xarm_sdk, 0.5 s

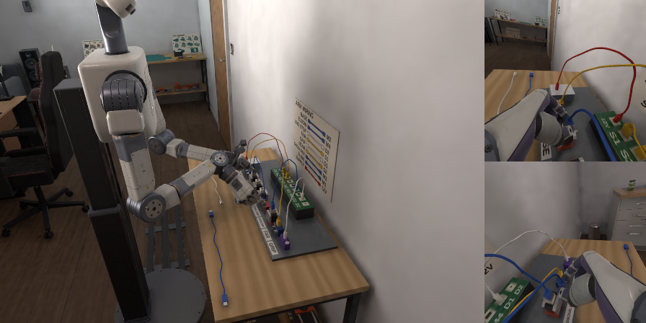R 485 -189 134, 70 0 -71, 0 -100 0, 4, tips 13 34 124, 15 61 125, 6 45 62, -10 43 56, -22 41 51. L 522 122 94, 72 3 -70, 6 -100 2, 3, tips 16 -34 124, 16 -59 126, 7 -45 63, -10 -43 56, -22 -42 51. Base. Camera 214 -1157 850, 18 86 -48, 97 -22 -4
right.set_servo_cartesian([485.0, -189.3, 133.8, -179.9, -44.8, 0.2])
right.set_gripper_position(35)
right.move_thumb(13.3, 33.8, 124.5)
right.move_index(15.5, 60.8, 125.1)
right.move_middle(6.4, 44.7, 62.3)
right.move_ring(-10.3, 42.7, 55.9)
right.move_little(-21.6, 41.4, 51.2)
left.set_servo_cartesian([522.5, 121.7, 94.3, 178.5, -45.7, 4.7])
left.set_gripper_position(29)
left.move_thumb(16.3, -33.6, 123.9)
left.move_index(15.7, -58.8, 125.7)
left.move_middle(6.6, -44.9, 62.6)
left.move_ring(-9.9, -42.7, 55.9)
left.move_little(-22.1, -41.5, 51.0)
base.move(0.0, 0.0, 0.0)

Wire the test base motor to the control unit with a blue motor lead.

right.set_servo_cartesian([486.7, -189.2, 133.2, -179.9, -44.7, 0.2])
right.set_gripper_position(0)
right.move_thumb(15.6, 45.1, 121.1)
right.move_index(17.0, 49.4, 121.4)
right.move_ring(-10.5, 43.0, 55.6)
right.move_little(-21.1, 41.0, 51.6)
left.set_servo_cartesian([523.1, 121.7, 97.8, 178.3, -44.9, 4.8])
left.set_gripper_position(0)
left.move_thumb(17.5, -63.6, 110.9)
left.move_index(21.6, -27.8, 109.7)
left.move_middle(6.5, -44.2, 63.2)
left.move_ring(-9.9, -42.8, 55.7)
left.move_little(-21.6, -41.2, 51.3)
base.move(0.0, 0.2, 0.0)
